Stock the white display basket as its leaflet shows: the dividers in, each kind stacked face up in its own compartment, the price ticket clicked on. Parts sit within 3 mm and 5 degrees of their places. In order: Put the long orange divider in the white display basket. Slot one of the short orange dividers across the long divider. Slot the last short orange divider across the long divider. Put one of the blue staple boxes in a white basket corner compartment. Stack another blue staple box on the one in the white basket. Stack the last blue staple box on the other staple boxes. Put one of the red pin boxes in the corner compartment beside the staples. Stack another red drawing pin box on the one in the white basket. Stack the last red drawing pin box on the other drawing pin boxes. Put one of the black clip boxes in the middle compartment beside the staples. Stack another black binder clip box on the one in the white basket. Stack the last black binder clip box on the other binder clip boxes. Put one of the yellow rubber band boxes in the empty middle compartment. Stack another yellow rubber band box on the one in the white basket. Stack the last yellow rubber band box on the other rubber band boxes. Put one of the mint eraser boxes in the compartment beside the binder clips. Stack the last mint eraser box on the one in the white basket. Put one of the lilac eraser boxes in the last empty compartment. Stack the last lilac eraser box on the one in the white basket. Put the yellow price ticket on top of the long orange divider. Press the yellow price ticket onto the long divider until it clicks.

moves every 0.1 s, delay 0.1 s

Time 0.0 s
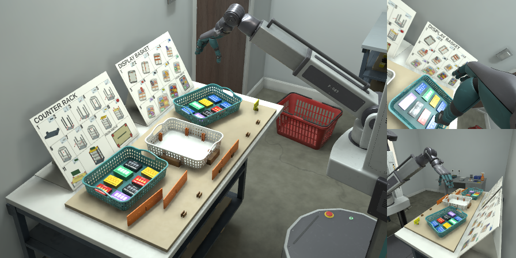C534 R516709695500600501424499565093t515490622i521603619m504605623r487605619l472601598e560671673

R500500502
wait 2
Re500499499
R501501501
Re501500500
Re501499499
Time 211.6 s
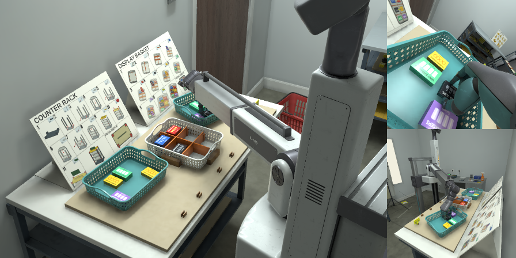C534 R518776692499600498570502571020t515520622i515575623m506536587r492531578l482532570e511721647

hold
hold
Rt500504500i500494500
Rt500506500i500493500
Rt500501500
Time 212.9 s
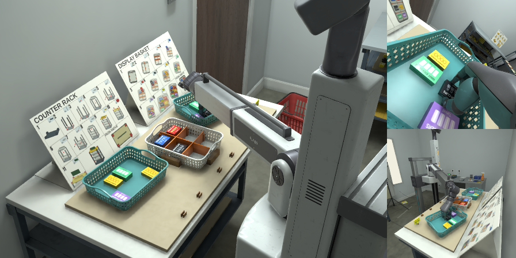C534 R518777692499600498570502571015t515522622i515572623m506533581r492530572l483530564e511723647

Rm500499496r500499496l501500497
Rm500499496r500499496l501500497
Rm500499496r500499496
hold
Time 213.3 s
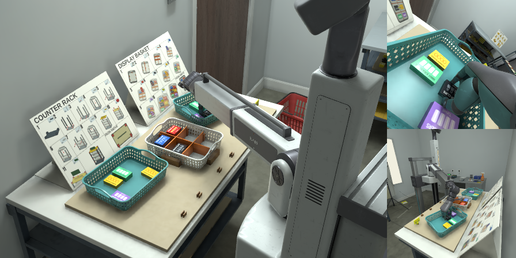C534 R518777692499600498570502571015t515522622i515572623m507532577r492529569l483530560e510723647

Rm500500497r500500497l500501499
hold
R500497500
R500491500m500501498r499501498l501501499
R500481500
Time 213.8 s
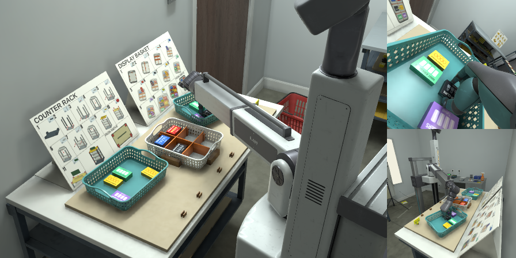C534 R518776692498600498570502571015t515522622i515572623m507532572r492528565l483531557e511722647

R499468500
R499460499
R499460497500501500500
R495466489501506501500
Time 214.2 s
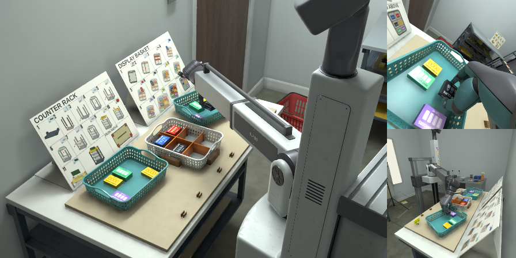C534 R518762691498600498570502571015t515522622i515572623m507533570r492529564l483531556e511711647

R490476476502513502500
R485487464502519503500
R482495456503523503500
R480500452503525503500
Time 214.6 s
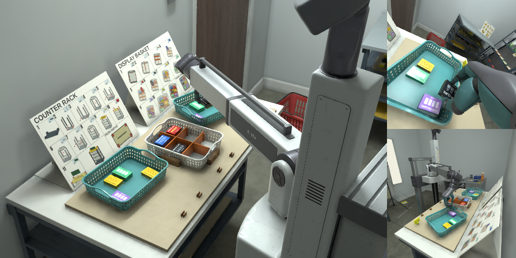C534 R514753682495600502582503558015t515522622i515572623m507533570r492529564l483531556e506702639

R480501450504526502500
R480501450504527502500
R480502450504527502500
R479502451504526501500
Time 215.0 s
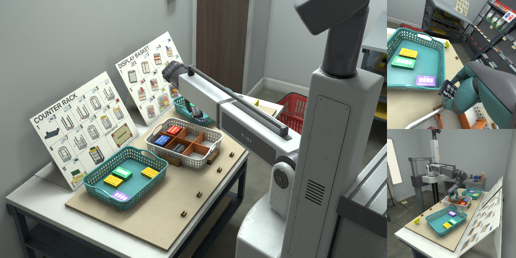C534 R504753658493599512598505518015t515522622i515572623m507533570r492529564l483531556e495702624

R479502451504526501500
R479502451504526501500
R479503452504526500500
R481504456503523499500
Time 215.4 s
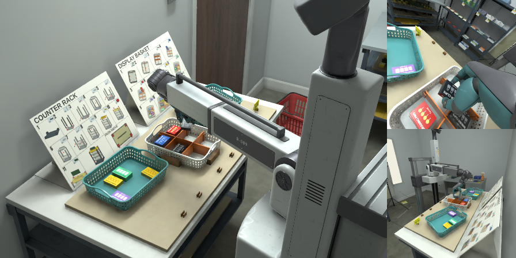C534 R496754640497598521599506485015t515522622i515572623m507533570r492529564l483531556e485703610

R485505463503520499500
R489505473502515500500
R492504483500509500500
R495503492499505500500
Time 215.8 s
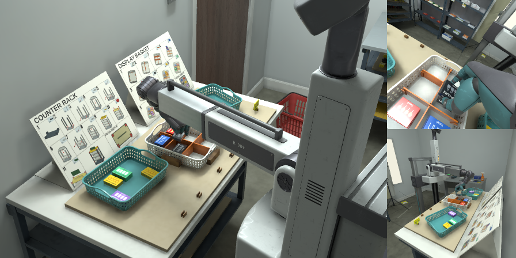C534 R489755623505596527589508456015t515522622i515572623m507533570r492529564l483531556e477705601

hold
R500501500500501500500
hold
hold
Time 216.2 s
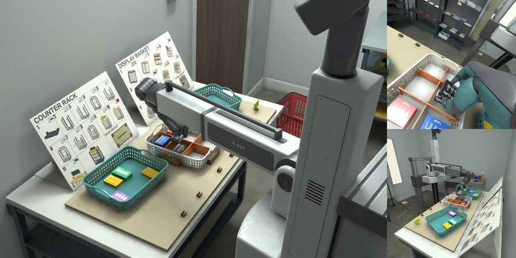C534 R489756622506596526588507453015t515522622i515572623m507533570r492529564l483531556e476705600

hold
R501502501496499503500
R502505502492499507500
R503510503488499512500
R503515503485499514500
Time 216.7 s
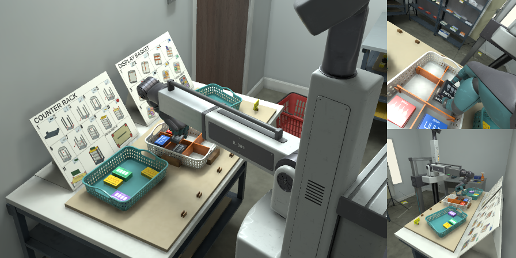C534 R489757622501598521588509453015t515522622i515572623m507533570r492529564l483531556e478705602

R503520503489499510500
R501522502495499505500
R500518501
R500511500
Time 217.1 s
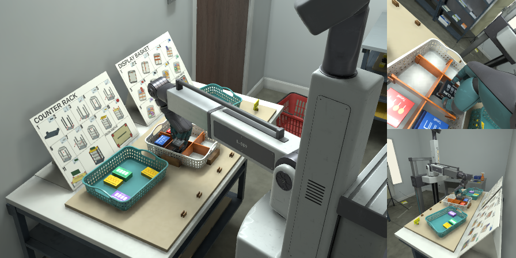C534 R489765622487599506587515452015t515522622i515572623m507533570r492529564l483531556e485710609

R500505500
hold
hold
hold
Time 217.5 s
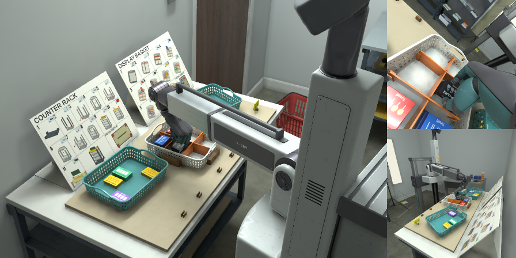C534 R489769622486599506587515453015t515522622i515572623m507533570r492529564l483531556e485712609

Rt500508498i501491499r500500499
R500501501t500499500i500499500r500499500l500499500
R500502501i500501500r499500500l499500500
Rr500501500l500501500
R500501500t501500500i500501500r500501500l501501500
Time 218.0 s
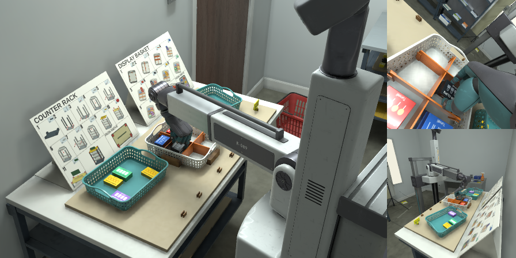C534 R489769622486599506587515453018t515520622i515573623m507533570r492528564l482531556e485713609

Rt500499500i500501500l501500500
Rt500497500i500503500
hold
R500501501t500499500m500500502r500500501l500500502
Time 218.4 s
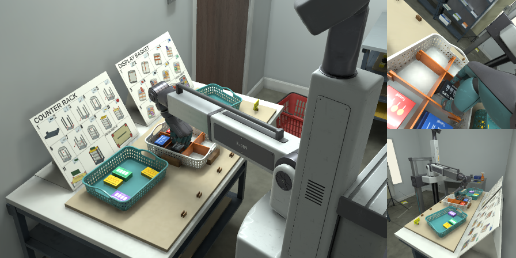C534 R489769622486599506587515453021t515518622i515575623m507533570r492529564l483531556e485713609

Rt500501500m500500506r500501504l500500508
R500500500m500501505r499502505l500500505
R500499500r499501505l500500504
R500498500m500501503l500500502
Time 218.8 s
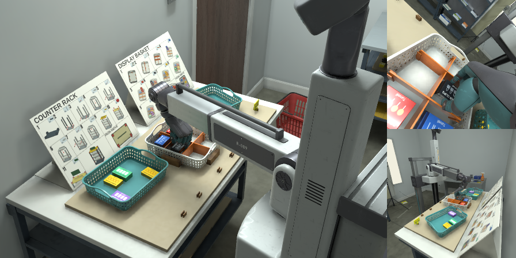C534 R489769622486599506587515453021t515519622i515576623m507533575r492531569l482531561e485713609

Rm500501503r500500502l500500502
Ri500499500m500501503r500501503l500501502
Rm500501503r500501503l500501502
Rm500501503r500501503l500501502
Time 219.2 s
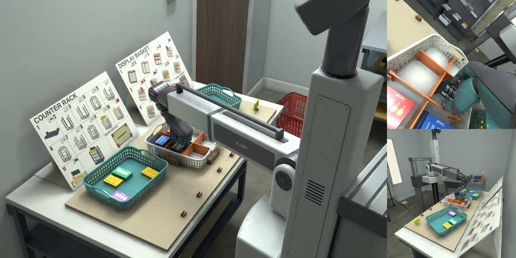C534 R489769622486599506587515453021t515519622i515576623m507534578r491531573l482531564e485713609

Rm500501503r500500504l500501506
R500499501m500501503
R500494501m500501503
R500486500m499501503r500500501
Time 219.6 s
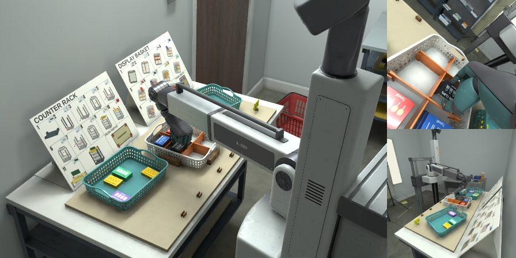C534 R489768622486599506587515453022t515519622i515576623m507535582r491531577l482532569e485712609

R500475500501500501500m499501503l500500501
R499467499501498501500
R492469492500489500500m500500502
R484477485498479499500m500500502
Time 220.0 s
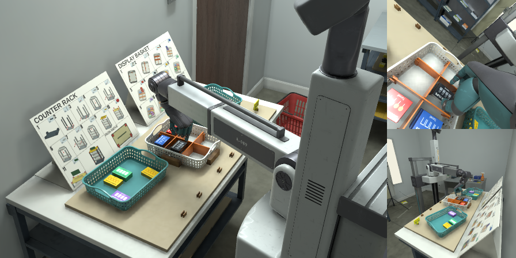C534 R489757621485599506588516456022t515519622i515576623m506536585r491531578l482532570e486704608

R476487478496468497500
R469496472496461496500
R466501469496458494500
R466502468497457493500
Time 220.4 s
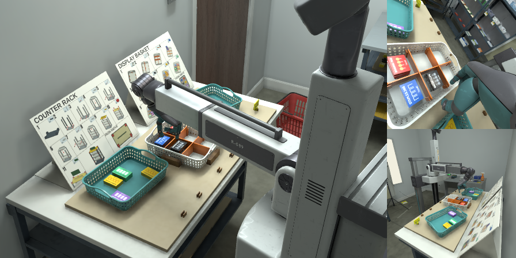C534 R480752612488599496599512495022t515519622i515576623m506536587r491531578l482532570e475699594

R466503468498457493500
R467504469499459494500
R472506473499464495500
R478507478500471496500
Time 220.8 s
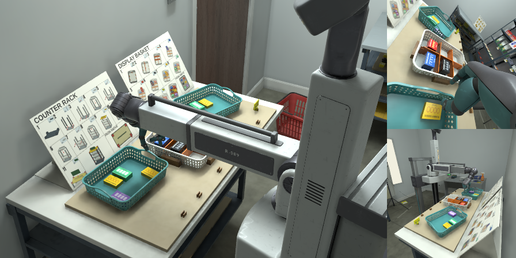C534 R464754596506599490579501561022t515519622i515576623m506536587r491531578l482532570e462702570

R485507485501480498500
R491506492500488499500
R496503497500495500500
R499501500500499500500
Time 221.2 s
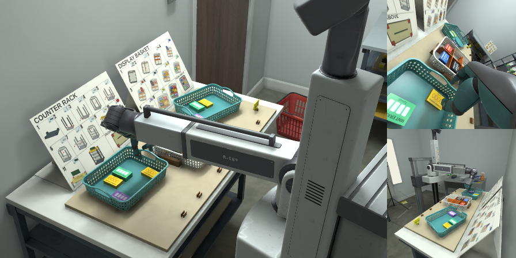C534 R458756590513599493560498580022t515519622i515576623m506536587r491531578l482532570e460705558

hold
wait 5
R501500502
hold
hold
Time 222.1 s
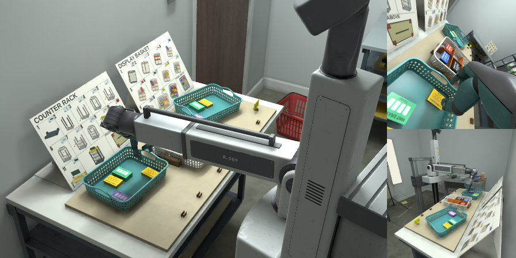C534 R458756590513599493560498580022t515519622i515576623m506536587r491531578l482532570e460705557

hold
R499506500
R499514500
R499524500
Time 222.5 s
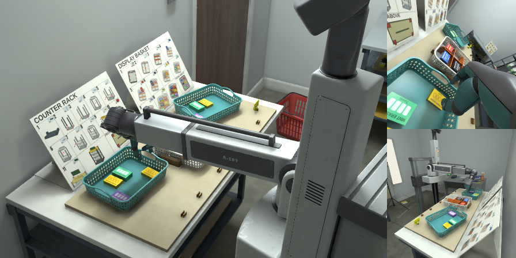C534 R458758590513599493560498580022t515519622i515576623m506536587r491531578l482532570e460706557

R499531500
R499533500500501500500
R500531500
R500523501
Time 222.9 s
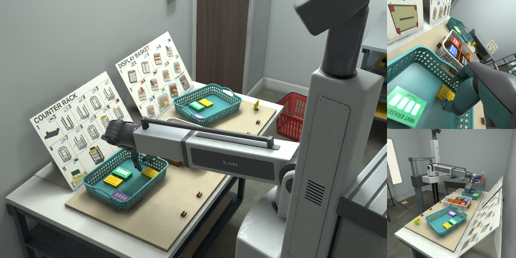C534 R457771590513599493560498580022t515519622i515576623m506536587r491531578l482532570e459716557

R500514501
R501507501
hold
R500500501
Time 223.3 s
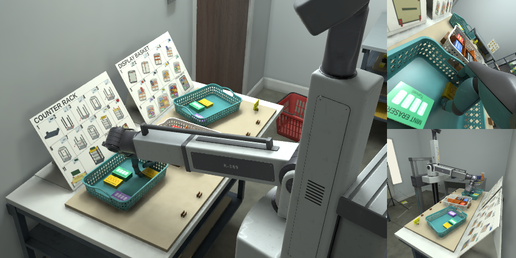C534 R457777590513599493560498580022t515519622i515575623m506536587r491531578l482532570e459723557

hold
Rt500502500i500495500
Rt500505500i500492500
Ri500491499
Rt500504499
Rt500510498i501489499m500499497r500499497l501500499
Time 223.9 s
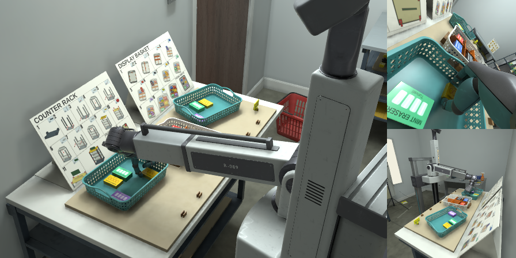C534 R457777590513599493560498580019t515520622i515571623m506536587r491531578l482532570e459723557

Rt501516496i502484498m500498496r500499496l502499496
Rt501518496i502483497m500498496r500499496
Rt502519496i503483497m501498496r500499496l502499496
Rt502518496m501498496r500499496l501499496
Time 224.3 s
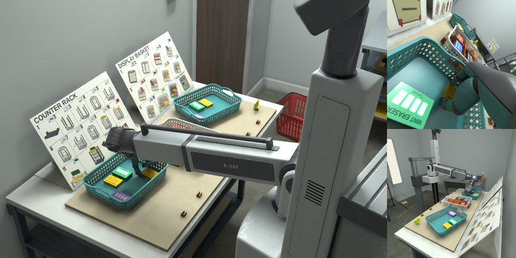C534 R457777590513599493560498580017t515519622i515569623m506535584r491531576l483532567e459723557

Rm500499496r500499496l501499496
Rm500499496r500499496l501499496
R500499501m500499496r500499496l501500497
R500494501m500499496r500499496l500500497
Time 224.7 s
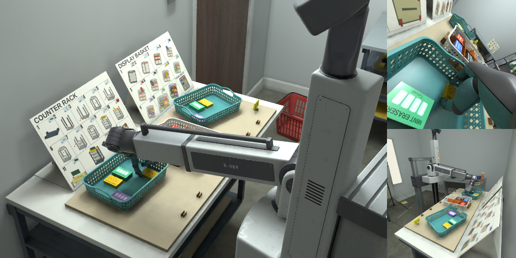C534 R457777590513599493560498580016t515520622i516569623m507533579r492529571l484530562e459723557

R500486501i501483497m500499496r500499496
R500472501m500499496r500500496l500501498
R501461501
R501457502500501501500i502484497m500500497r500500497
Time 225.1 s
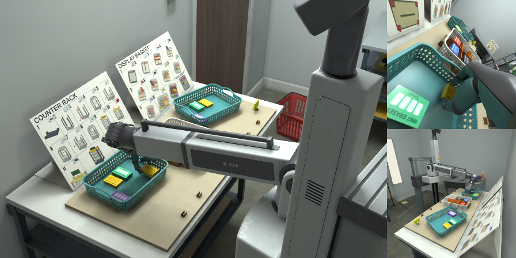C534 R457770590512599493560498580016t515519622i515568623m507532574r492528567l483530558e459717557

R504458505501503501500
R513467515502511504500m500501498r500500497
R522479526504519507500
R529490535507526509500
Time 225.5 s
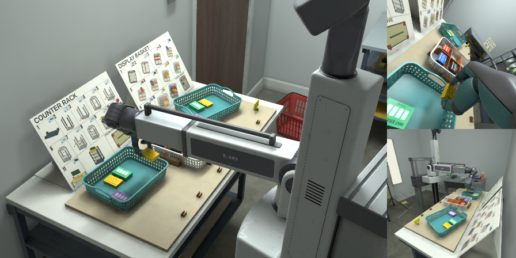C534 R460753593509599494566499575016t515519622i515568623m507532571r492528565l483531557e461702560

R534497540509531509500
R536500541511533509500
R535500541512532508500
R534500540513532506500
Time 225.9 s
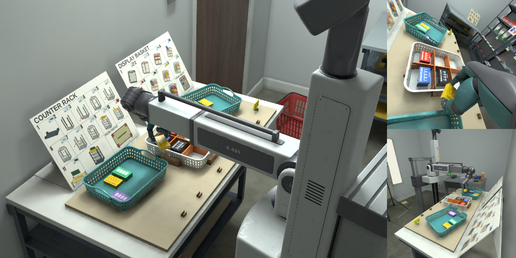C534 R471750607495600504589502545016t515519622i515568623m507533570r492528565l483531557e472699576

R534501540514532504500
R533501540514532502500
R532501539514531501500
R527502534512527500500
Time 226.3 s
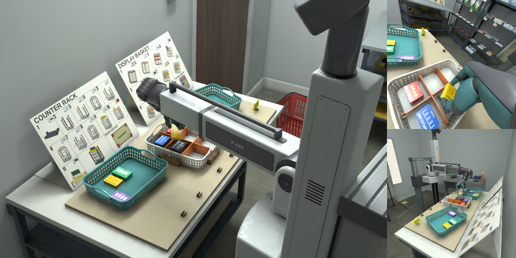C534 R487750625494596526600507499016t515519622i515568623m507533570r492528565l483531557e480701593

R522502528510522499500
R514502519507515498500
R508502511504509499500
R504501505502504499500
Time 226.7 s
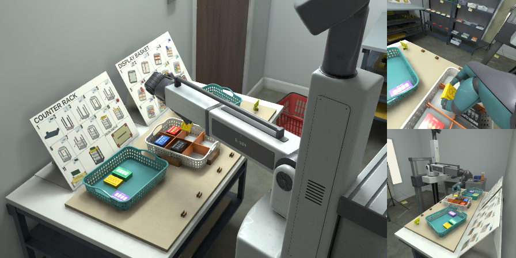C534 R499751640508590543592510462016t515519622i515568623m507533570r492528565l483531557e483704606

hold
R500500501
R500500501500500500500
hold
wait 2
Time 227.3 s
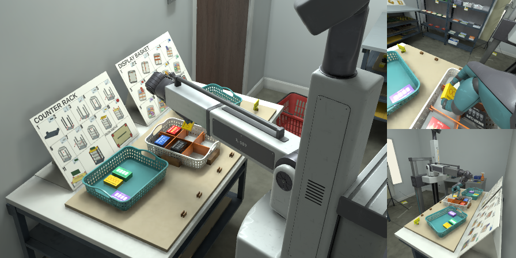C534 R500751641510589544591510459016t515519622i515568623m507533570r492528565l483531557e483704608

hold
R499500500
hold
Rt500519495m500500499
R500501500
hold
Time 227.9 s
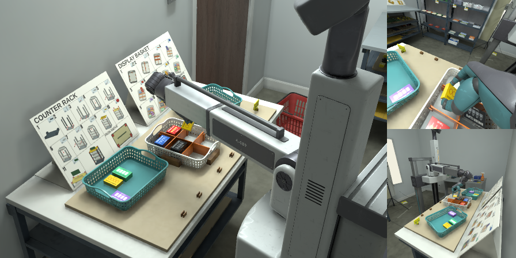C534 R500751641510589544591510459016t515519622i515568623m507533570r492528565l483531557e483704608

R500501500
R500505500499502499500
R501512500498504499500
R501520500497505498500
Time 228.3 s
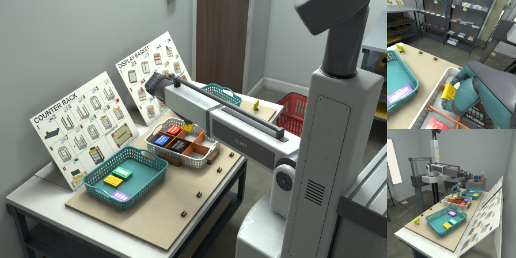C534 R500753640512589543590509457016t514519622i515568623m507533570r492528565l483531557e483705608

R501527500497505498500
R501530500497504499500
R501527500
R500521500
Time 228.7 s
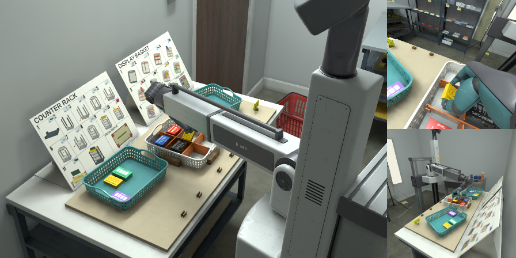C534 R501763640516591539587505451016t514519622i515568623m507533570r492529565l483531557e481715612

R499513501
R499506500
R500501500
hold
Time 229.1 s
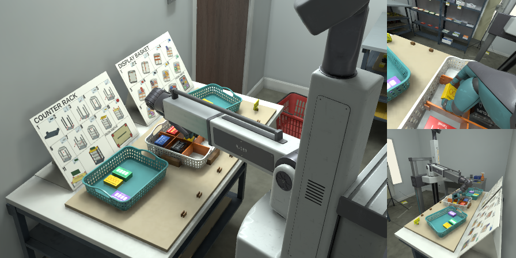C534 R500770640516591538587505451016t514519622i515568623m507533570r492529565l483531557e481720612

hold
R500501501t502514497i502489498
Rt501505499i501496499r500500499
R500501500t500499500i500499500r500500501l501500500
R500501500i499500500r499500500l500500499
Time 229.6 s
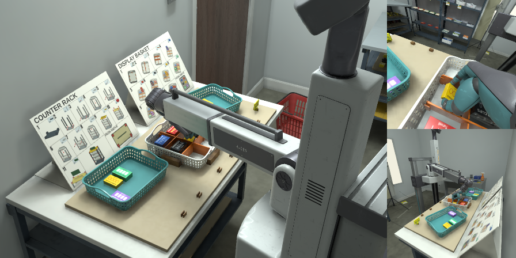C534 R501770640516591538587505451017t515519622i515570623m507533570r492529565l483531557e481721612

Rt500499500r500500499l499500500
R500501501t500499500i500501500r500500499l500500501
Rt500497500i500502500l500500501
R500501500t500495500i501504500
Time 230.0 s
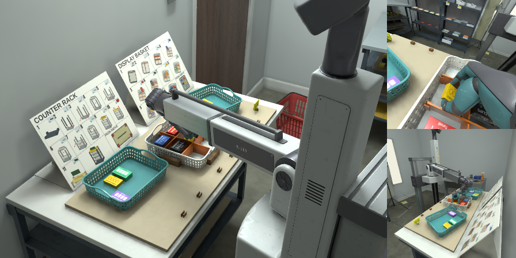C534 R501770640516591538587505451020t514517622i515571623m507532570r492528565l483531556e481721612

R499500500i500503500
Rt500495500
R498500501t499494500
R498500502i499503500
R498499502t499492500i500504500
